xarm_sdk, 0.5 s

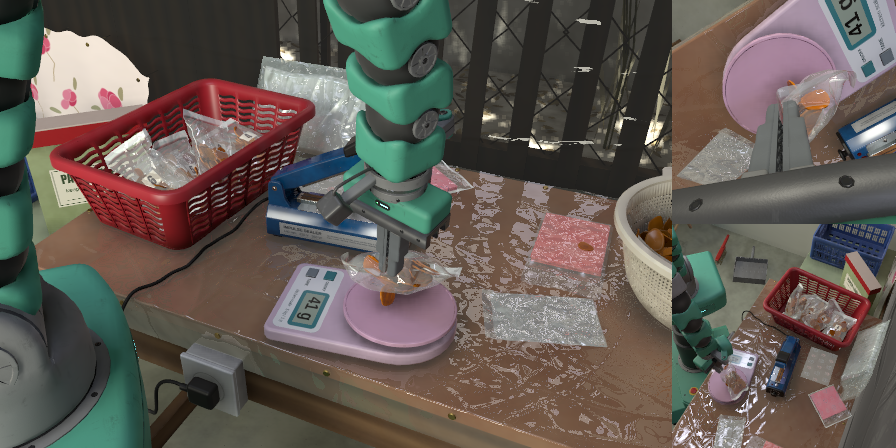R 443 65 124, 6 17 -98, -52 84 12, 2. Camera 178 -503 584, 27 79 -54, 94 -33 -1
arm.set_servo_cartesian([443.0, 64.9, 124.4, 173.2, 8.1, -149.3])
arm.set_gripper_position(14)

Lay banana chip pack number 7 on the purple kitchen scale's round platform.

arm.set_servo_cartesian([435.5, 46.4, 88.3, 170.5, 11.1, -150.0])
arm.set_gripper_position(32)
